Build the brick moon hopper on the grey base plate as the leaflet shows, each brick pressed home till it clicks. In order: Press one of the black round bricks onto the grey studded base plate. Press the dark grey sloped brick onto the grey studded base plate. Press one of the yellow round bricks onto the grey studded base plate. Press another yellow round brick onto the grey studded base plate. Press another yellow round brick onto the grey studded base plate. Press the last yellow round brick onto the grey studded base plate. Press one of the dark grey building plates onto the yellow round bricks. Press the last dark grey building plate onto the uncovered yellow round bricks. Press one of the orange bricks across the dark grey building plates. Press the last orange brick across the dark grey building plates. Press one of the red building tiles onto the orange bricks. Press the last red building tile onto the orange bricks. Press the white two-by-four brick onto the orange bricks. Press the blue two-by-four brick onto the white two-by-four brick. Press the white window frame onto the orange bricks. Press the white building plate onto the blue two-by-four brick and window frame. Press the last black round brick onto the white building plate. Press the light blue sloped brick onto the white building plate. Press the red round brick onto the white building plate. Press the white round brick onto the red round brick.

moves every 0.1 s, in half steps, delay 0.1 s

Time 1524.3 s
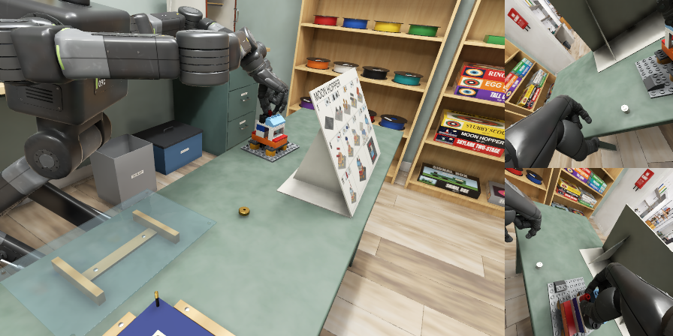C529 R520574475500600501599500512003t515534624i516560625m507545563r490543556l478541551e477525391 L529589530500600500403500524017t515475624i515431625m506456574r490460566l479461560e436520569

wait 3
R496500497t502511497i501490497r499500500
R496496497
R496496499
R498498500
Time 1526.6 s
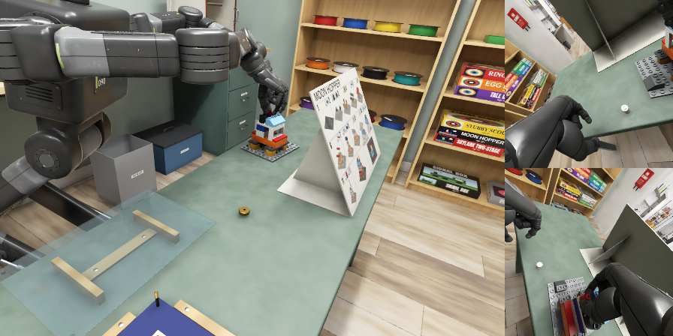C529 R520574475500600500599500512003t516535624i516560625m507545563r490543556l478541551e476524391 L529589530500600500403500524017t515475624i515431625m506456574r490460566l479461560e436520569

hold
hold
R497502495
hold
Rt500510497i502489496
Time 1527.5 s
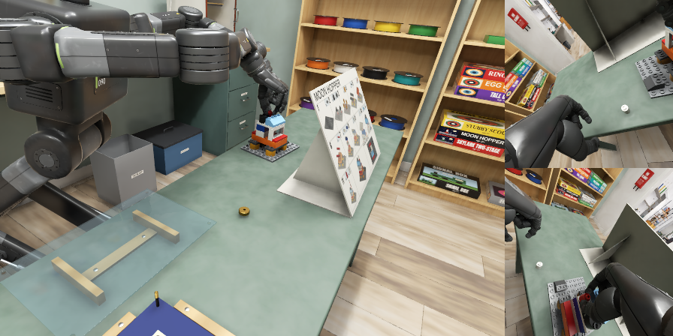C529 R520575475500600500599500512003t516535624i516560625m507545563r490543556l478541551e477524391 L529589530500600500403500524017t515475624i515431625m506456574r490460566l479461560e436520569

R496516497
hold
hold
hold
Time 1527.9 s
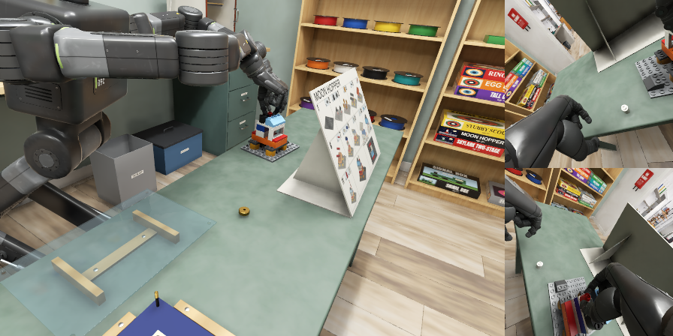C529 R520576475501600501599499512003t515534624i516559625m507545563r490543556l478541551e477525391 L529589530500600500403500524017t515475624i515431625m506456574r490460566l479461560e436520569

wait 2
R497506495t500505499i501495499
R497502495t500501500i500499500
R497500495t500499500i500501500
Rt500499500i500501500
Rt500498500i500502500
R496498497t500497500i500503500
R496490497t500493500i500507500m500500503r500499504l500500502
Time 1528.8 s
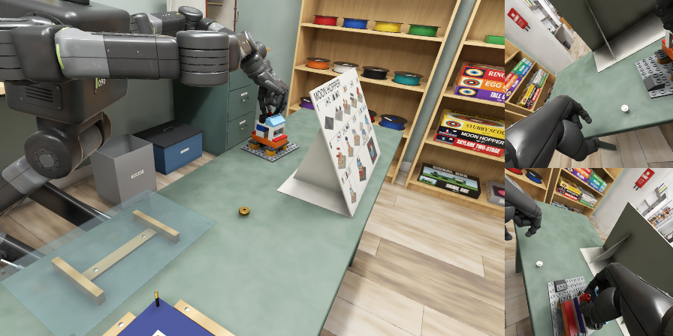C529 R520576475500600500599500512006t515532625i516562625m507545563r490543556l478541551e477525391 L529589530500600500403500524017t515475624i515431625m506456574r490460566l479461560e436520569

R496478497i499506500m500499506l500499503
R494454487r501497504l501498506 L497494495
R492434470t500498500m499500506r500499505 L495486493
R484434436i500501500m499500503r500499505l500500503e498466459 L494468478
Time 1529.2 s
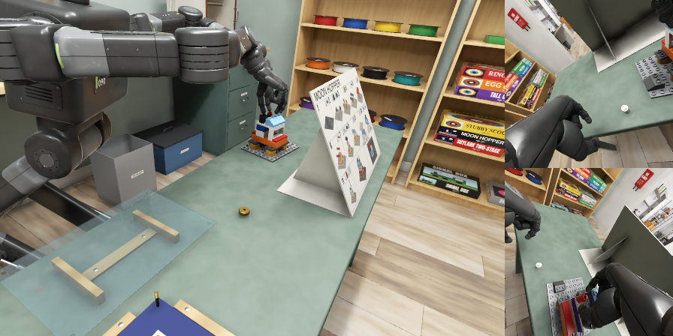C529 R520571474500600500599500512016t515525625i515568625m507544568r490541560l478540554e476523390 L530589530500600500403500524017t515475624i515431625m506456574r490460566l479461560e436520569

R475448401r500500504l500500502e496472428 L494460458
R470472374m500500502l500500502e490486398 L495464432
R467490359e480500384 L495476413
R466502353m500500502r500500501e470506382 L494496415
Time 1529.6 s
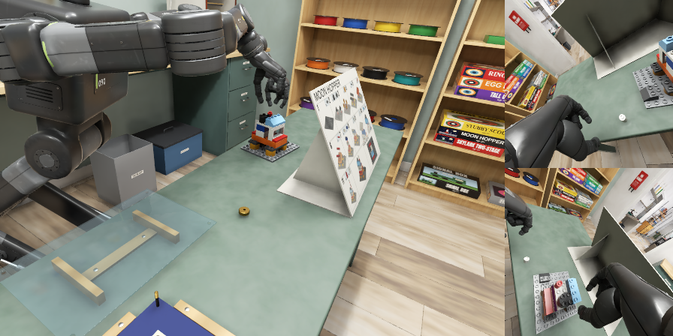C529 R516560457501600500599499512017t515525625i515569625m506543571r490540565l478540558e475517373 L529582523500600500403500524017t515475624i515431625m506456574r490460566l479461560e438517567

R466506355m500500502 L495512434
R466518363m500500502 L495532462
R468532371 L495542485
R475552401 L496538497
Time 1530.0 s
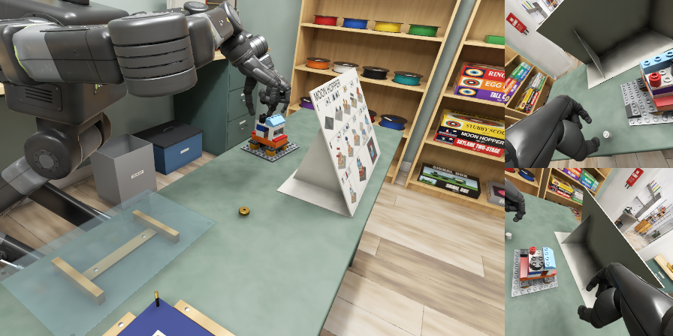C529 R510561428501600501599499512017t515525625i515570625m506543574r490540566l478540559e466519345 L529583510500600500403500524017t515475624i515431625m506456574r490460566l479461560e444516563

R483564431e472530458 L496528499
R491556466
R494536487 L496506497
R496518497
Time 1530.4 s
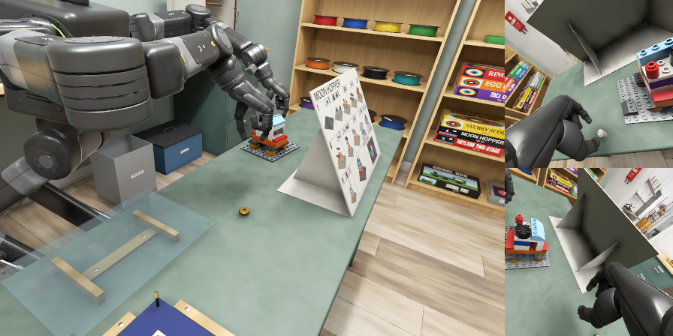C529 R506572413500600501599500512017t515525625i515570625m506543574r490540566l478540559e457525332 L529589510500600500403500524017t515475624i515431625m506456574r490460566l479461560e445518563

hold
R498502498
hold
hold
hold
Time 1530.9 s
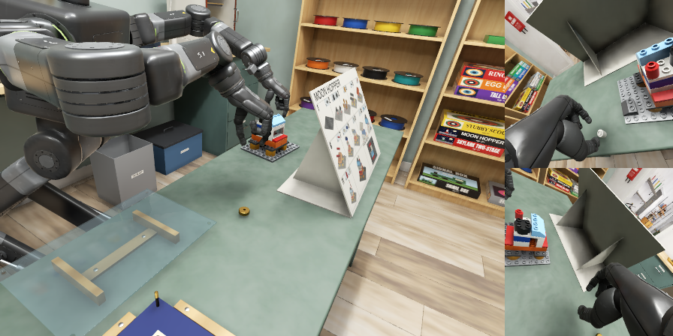C529 R506574413500600500599500512017t515525625i515570625m506543574r490540566l478540559e457526332 L529589509500600500403500524017t515475624i515431625m506456574r490460566l479461560e445518563

hold
R498502498
hold
hold
R498502498
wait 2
L496508497e507502495
L498518498e509504494
L498528500e512506492
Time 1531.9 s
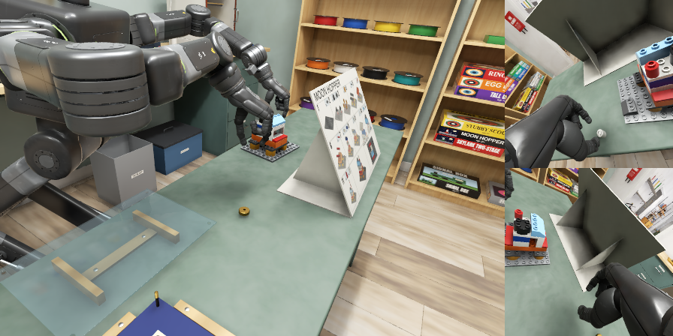C529 R507574413500600500599500512017t515525625i515570625m506543574r490540566l478540559e457526332 L529590509500600500403500524017t515475624i515431625m506456574r490460566l479461560e445518563

L496534497e511516494
L495534497e511518494
L496530497t500498500i500502500
L496522497t500496500i500505500
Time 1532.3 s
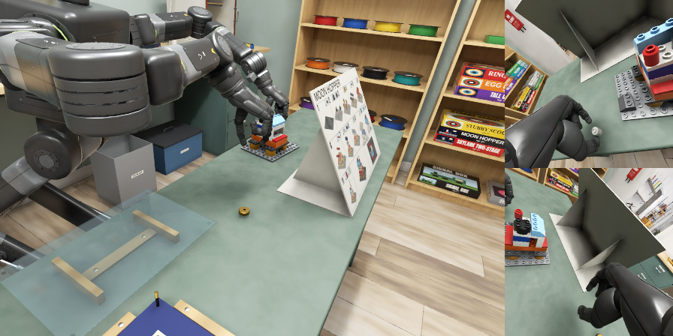C529 R507574413500600500599500512017t515525625i515570625m506543574r490540566l478540559e457526332 L529596510500600500403500524017t515475624i515431625m506456574r490460566l479461560e447520562

L496516497
L496508497t500497500i500505500
Lt500497500i500505500
Li500505500
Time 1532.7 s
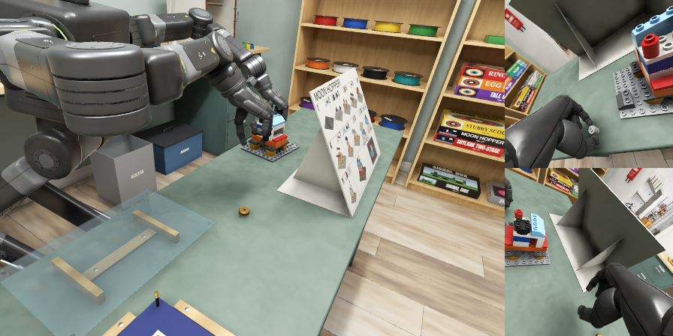C529 R507574413500600500599500512017t515525625i515570625m506543574r490540566l478540559e457526332 L529599510500600500403500524010t515471624i515436626m506456574r490460566l479461560e447521562

Lt499497500i500505500
Lt500497500i501505500
Lt500497500
Li501504498
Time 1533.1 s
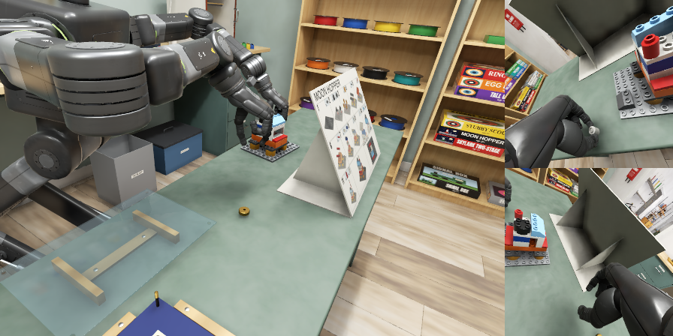C529 R507574413500600500599500512017t515525625i515570625m506543574r490540566l478540559e457526332 L529599510500600500403500524005t515469624i516441626m506456574r490460566l479461560e447521562

L496496497t501493498i501508497m500500497r500500498l500500498
L495488495t501489497i501511496r500500497
L493462484500502498500m500500497l501500497
L488426467500504500500t501488497i502511497m500500497r500500497
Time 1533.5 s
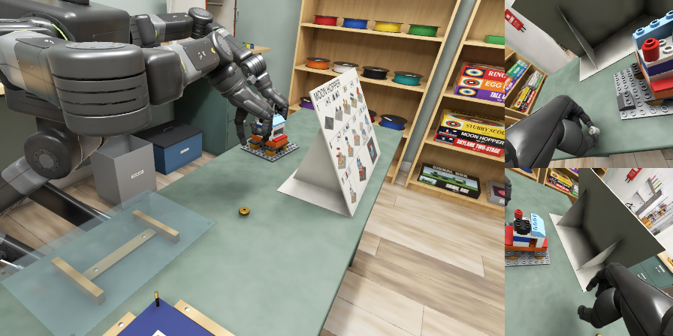C529 R507574413500600500599500512017t515525625i515570625m506543574r490540566l478540559e457526332 L529597509500600500403500524004t515468624i516443625m506456572r490460564l479461558e447521562

L483392440500508500500m500500497r500500497l501499498e507456487
L477370410500512500500m500500497l501500498e517442475
L473378391502516500500m500500497r500500497l500500498e526442462
L468402382502518500500e533454458
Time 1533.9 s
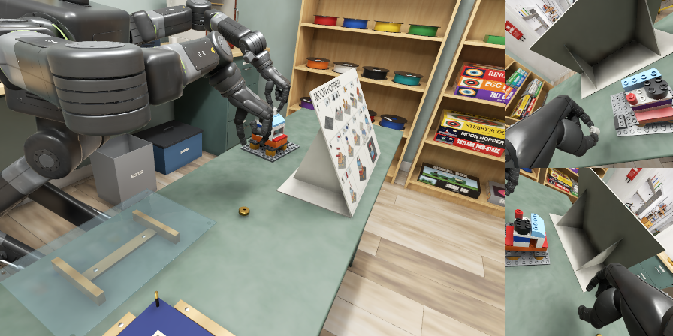C529 R507574413500600500599500512017t515525625i515570625m506543574r490540566l478540559e457526332 L526575496501600499405501530004t515468624i516442626m506456568r490460561l479460555e447512560

L472444395500516502500m500500497r500499497l500500498e536466454
L478474416500512502500e529482465
L485500444m500500497l500499498e523498476
L490516469500504500500e517512487
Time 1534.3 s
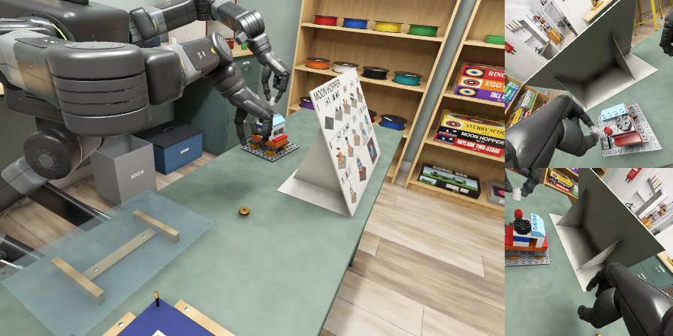C529 R507574413500600500599500512017t515525625i515570625m506543574r490540566l478540559e457526332 L521564477500600500408500539004t515468624i516442626m506456565r490459558l479460553e453503551

L496520489t502489497m500499498r499499499
L496518497
L496512497r500499499l500499499
L496508497
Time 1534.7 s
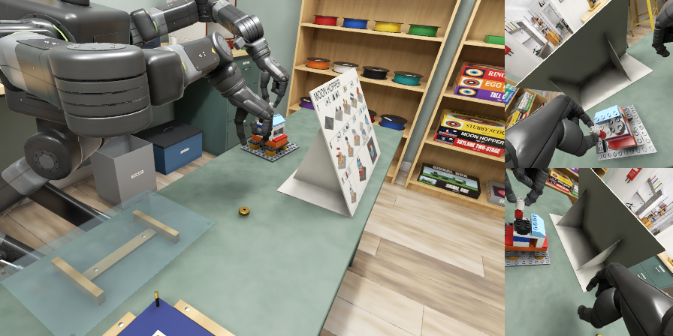C529 R507574413500600500599500512017t515525625i515570625m506543574r490540566l478540559e457526332 L521567475500600500408500540004t516468624i516442626m506455563r490458557l478459552e455504550

hold
hold
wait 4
L498504500
L498508500
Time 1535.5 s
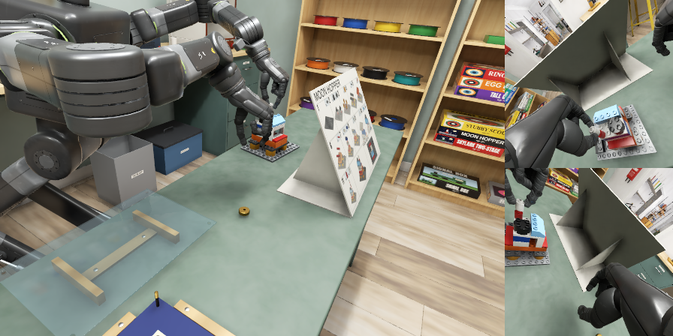C529 R507574413500600500599500512017t515525625i515570625m506543574r490540566l478540559e457526332 L521568475500600500408500540004t516468624i516442626m506455563r490458556l478458551e456505550

L498510500
L498510500
L496506497
L496506497
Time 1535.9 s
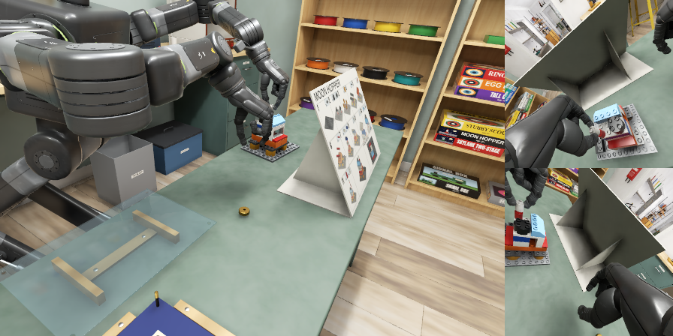C529 R507574413500600500599500512017t515525625i515570625m506543574r490540566l478540559e457526332 L521569476500600500408500540004t516468624i516442626m506455563r490458556l478458551e456505550

hold
hold
hold
L496502497
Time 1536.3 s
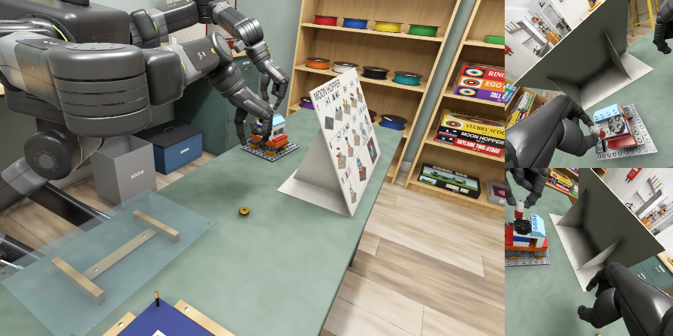C529 R507574413500600500599500512017t515525625i515570625m506543574r490540566l478540559e457526332 L521569476500600500408500540004t516468624i516442626m506455563r490458556l478458551e456505550

L495498497
hold
L495500497
L495504497
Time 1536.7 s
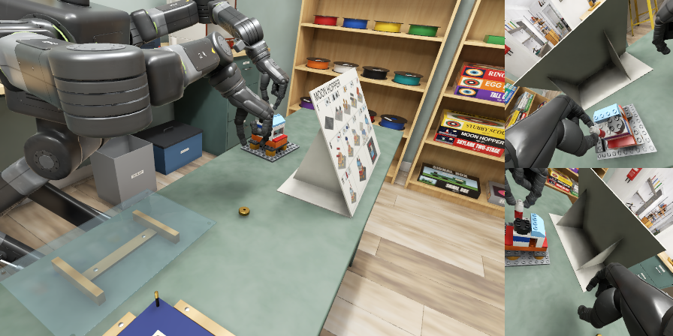C529 R507574413500600500599500512017t515525625i515570625m506543574r490540566l478540559e457527332 L521569476500600500408500540004t516468624i516442626m506455563r490458556l478458551e456505550

L495508497
hold
hold
hold
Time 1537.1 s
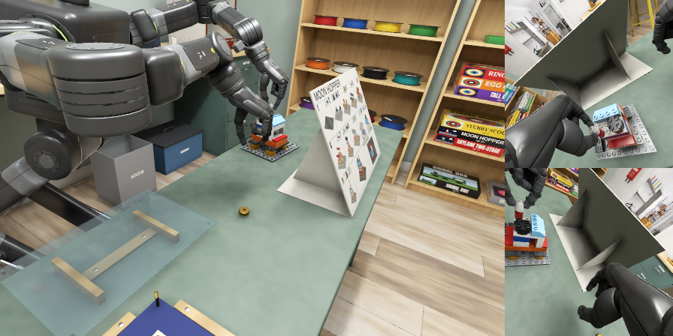C529 R506574413500600500599500512017t515525625i515570625m506543574r490540566l478540559e457526332 L521569476500600500408500540004t516468624i516442626m506455563r490458556l478458551e456505550

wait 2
L496502497
L496500497
L497498495
L495500495
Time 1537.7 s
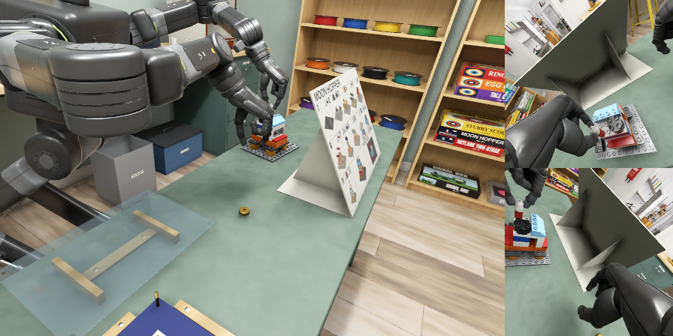C529 R507574413500600500599500512017t515525625i515570625m506543574r490540566l478540559e457527332 L521569476500600500408500540004t516468624i516442626m506455563r490458556l478458551e456505550

L495504495
L496508497
hold
hold
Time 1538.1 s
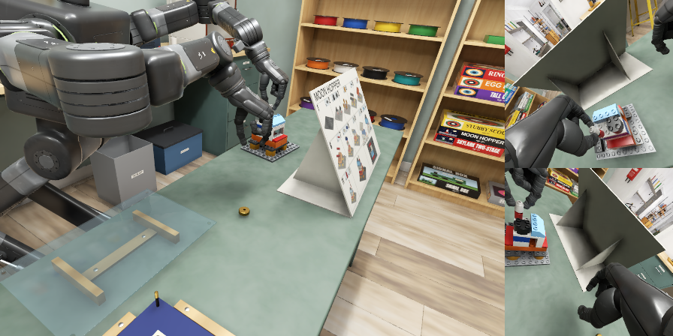C529 R507574413500600500599500512017t515525625i515570625m506543574r490540566l478540559e457526332 L521569475500600500408500540004t516468624i516442626m506455563r490458556l478458551e456506550

hold
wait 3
L498504500
hold
L498506498
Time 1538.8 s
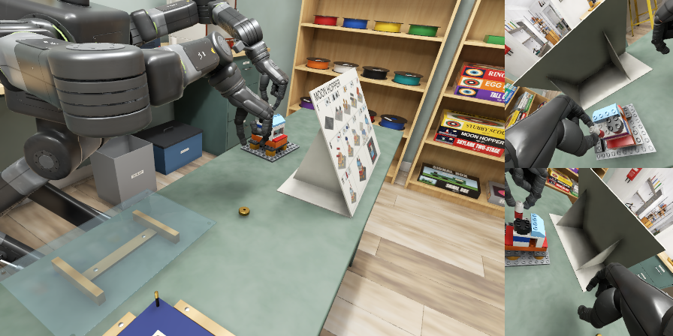C529 R507574413500600500599500512017t515525625i515570625m506543574r490540566l478540559e457526332 L521569475500600500408500540004t516468624i516442626m506455563r490458556l478458551e456506550

L498510498
L498514498
L498516498
L496518497
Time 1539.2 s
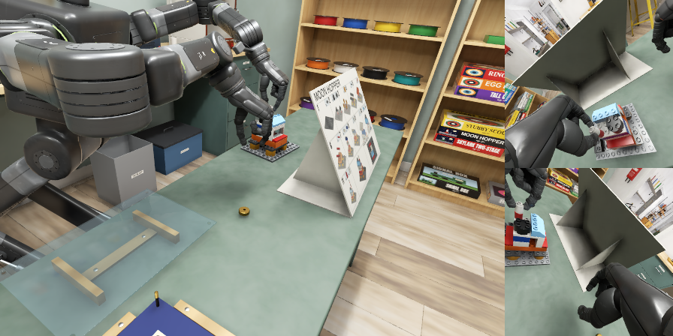C529 R506574413500600500599500512017t515525625i515570625m506543574r490540566l478540559e457526332 L521570475500600500408500540004t516468624i516443626m506455563r490458556l478458551e456506550

hold
hold
hold
hold
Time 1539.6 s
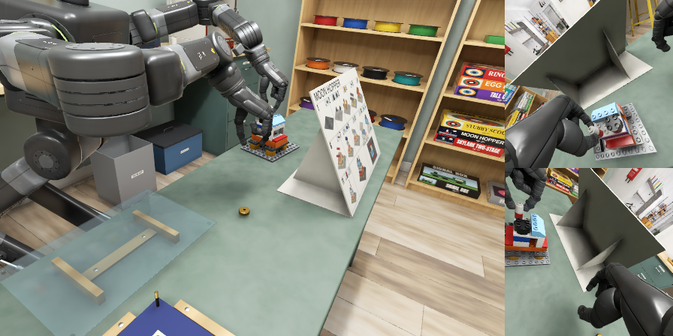C529 R506574413500600500599500512017t515525625i515570625m506543574r490540566l478540559e457527332 L521571475500600500408500540004t516468624i516443626m506455563r490458556l478458551e456507550

hold
L498506500t501494498i500505498
L498502500t501500500i500501500
L496502497t500501500i500499500
L496500497t500501500i500498500
Lt500502500i500498500
L496498497t500502500i500497500
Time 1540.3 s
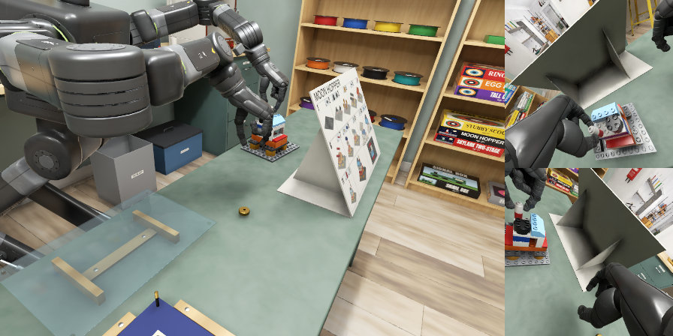C529 R507574413500600500599500512017t515525625i515570625m506543574r490540566l478540559e457527332 L521571475500600500408500540007t516470625i516441626m506455563r490458556l478458551e456507550

L496492497t499508500i499490500m500502503r500500503l500500502e498494500
L493480503t499501500i499496500m500501504r500501504l500501503e493494505
L483450515t499504500i499493500m500501507r500503505l501503504e476486520
L471424533t500508500i500491500r500501506l501502505e458488537
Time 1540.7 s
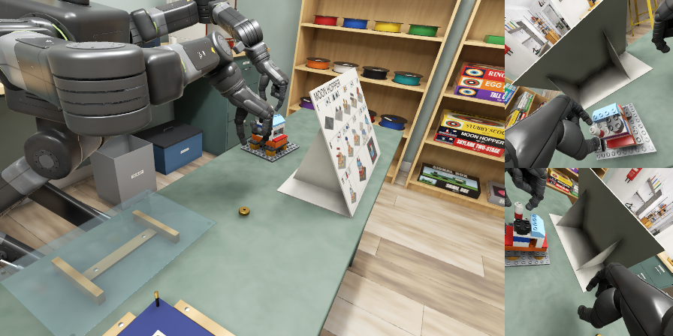C529 R507573413500600500599500512017t515525625i515570625m506543574r490540566l478540559e457526332 L521569476500600500408500540015t515475625i515434626m507456565r490458559l478459553e455505550

L460406547t500514500i500486500m500500503l500500503e442482546
L453410554t500515500i500485500m500500502r500499503l500500503
L461434543t500509500m500500504r500500502
L477464524
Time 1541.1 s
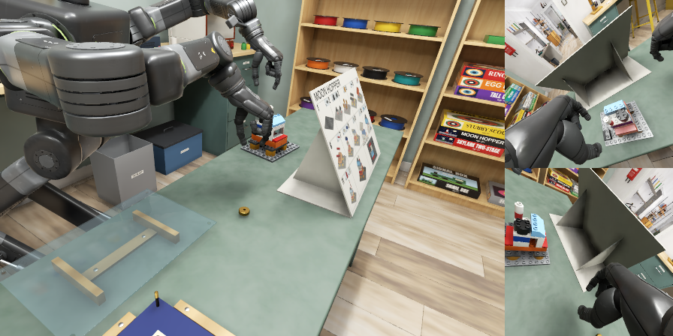C529 R506574413500600500599500512017t515525625i515570625m506543574r490540566l478540559e457526332 L514552485501600500408501540034t515487625i515421626m507456570r490459564l478460557e445501558

L490488508l500500501
hold
hold
L496500497
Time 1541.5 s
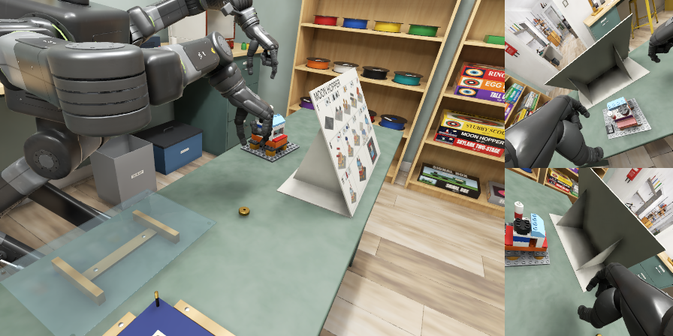C529 R507574413500600500599500512017t515525625i515570625m506543574r490540566l478540559e457526332 L511548488500600500408500540040t515491625i515416626m507456574r490460566l478461559e441501561

hold
hold
hold
hold
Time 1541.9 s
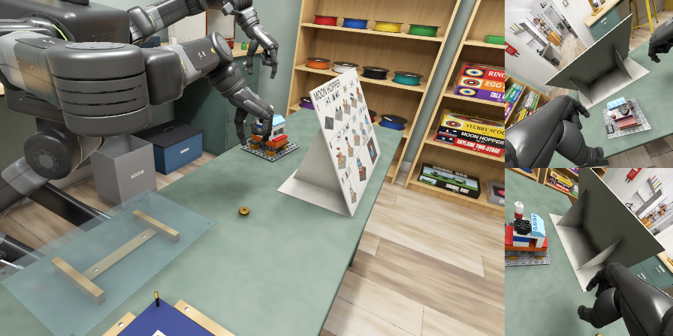C529 R507574413500600500599500512017t515525625i515570625m506543574r490540566l478540559e457526332 L511547488500600500408500540040t515491625i515416626m507456574r490460566l478461559e441501561

hold
hold
hold
hold
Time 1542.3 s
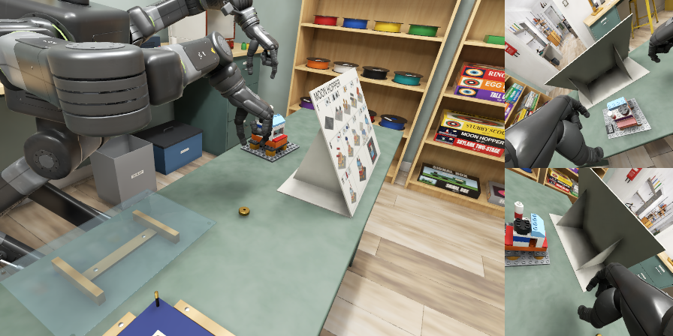C529 R507574413500600500599500512017t515525625i515570625m506543574r490540566l478540559e457526332 L511547488500600500408500540040t515491625i515416626m507456574r490460566l478461559e441501561

done
